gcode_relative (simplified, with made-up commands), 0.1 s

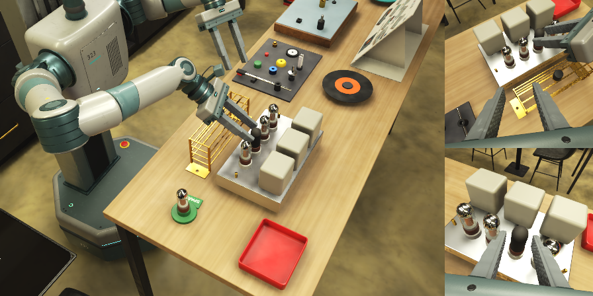R 694 -82 145, 73 18 -66, 24 -97 0, 44. L 570 75 233, 53 -26 -81, -44 -90 0, 48. Base. Camera 1019 -884 1048, -30 59 -75, 89 46 0

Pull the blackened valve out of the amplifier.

T1 G91 G1 X2.7 Y0.7 Z-5.3
